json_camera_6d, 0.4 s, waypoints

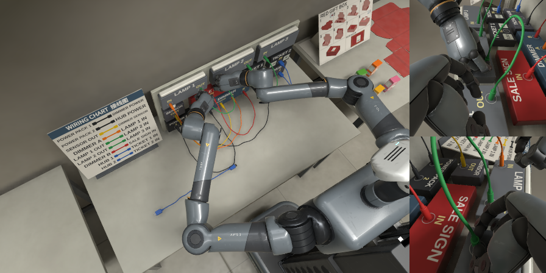R 69 -242 1246, -33 -36 87, -91 37 -19, 0, tips 16 35 108, 25 56 110, 6 45 63, -14 43 57. L -26 -146 1157, -37 -33 87, -76 65 -8, 9, tips 17 -28 108, 25 -64 109, 6 -44 75, -13 -40 67. Base. Camera 1279, 0 -43 -90
{"right": {"position": [0.069, -0.242, 1.246], "rotation": [0.250, 0.858, 0.448, -0.911, 0.365, -0.192], "gripper": 0.000, "thumb": [0.016, 0.035, 0.108], "index": [0.025, 0.056, 0.110], "middle": [0.006, 0.045, 0.063], "ring": [-0.014, 0.043, 0.057]}, "left": {"position": [-0.026, -0.146, 1.157], "rotation": [0.537, 0.684, 0.493, -0.756, 0.650, -0.078], "gripper": 0.009, "thumb": [0.017, -0.028, 0.108], "index": [0.025, -0.064, 0.109], "middle": [0.006, -0.044, 0.075], "ring": [-0.013, -0.040, 0.067]}, "base": [0.000, 0.000, 0.000]}

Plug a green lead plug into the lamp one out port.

{"right": {"position": [0.069, -0.245, 1.247], "rotation": [0.056, 0.939, 0.340, -0.871, 0.212, -0.444], "gripper": 0.000, "thumb": [0.022, 0.059, 0.093], "index": [0.023, 0.033, 0.092], "middle": [0.006, 0.045, 0.063], "ring": [-0.013, 0.043, 0.056]}, "left": {"position": [-0.027, -0.146, 1.158], "rotation": [0.538, 0.684, 0.493, -0.754, 0.651, -0.080], "gripper": 0.009, "thumb": [0.017, -0.028, 0.107], "index": [0.025, -0.064, 0.109], "middle": [0.006, -0.044, 0.075], "ring": [-0.013, -0.040, 0.067]}, "base": [0.000, 0.000, 0.000]}
